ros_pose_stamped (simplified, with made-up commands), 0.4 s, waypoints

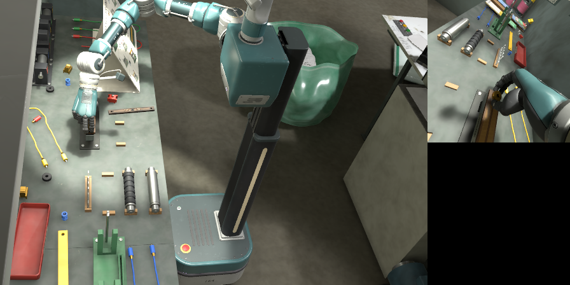R 545 -5 92, -1 -1 -100, 18 98 -1, 19, tips 15 30 124, 23 63 125, 6 64 125, -10 43 56, -22 42 51. Base. Camera 574 1259 1389, -25 -65 -72, -97 18 18
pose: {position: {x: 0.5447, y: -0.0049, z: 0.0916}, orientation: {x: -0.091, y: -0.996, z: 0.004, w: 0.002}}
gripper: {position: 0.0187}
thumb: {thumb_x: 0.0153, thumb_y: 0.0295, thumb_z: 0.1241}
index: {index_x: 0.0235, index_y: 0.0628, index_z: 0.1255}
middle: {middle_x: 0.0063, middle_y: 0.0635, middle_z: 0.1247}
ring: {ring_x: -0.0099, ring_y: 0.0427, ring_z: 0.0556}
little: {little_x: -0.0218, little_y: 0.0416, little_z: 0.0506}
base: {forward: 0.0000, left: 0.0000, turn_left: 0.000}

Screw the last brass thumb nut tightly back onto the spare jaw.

pose: {position: {x: 0.5436, y: -0.0052, z: 0.0939}, orientation: {x: -0.016, y: -1.000, z: 0.004, w: 0.003}}
gripper: {position: 0.0255}
thumb: {thumb_x: 0.0155, thumb_y: 0.0255, thumb_z: 0.1243}
index: {index_x: 0.0236, index_y: 0.0669, index_z: 0.1255}
middle: {middle_x: 0.0063, middle_y: 0.0679, middle_z: 0.1252}
ring: {ring_x: -0.0100, ring_y: 0.0429, ring_z: 0.0553}
little: {little_x: -0.0214, little_y: 0.0417, little_z: 0.0506}
base: {forward: -0.0001, left: 0.0000, turn_left: 0.000}
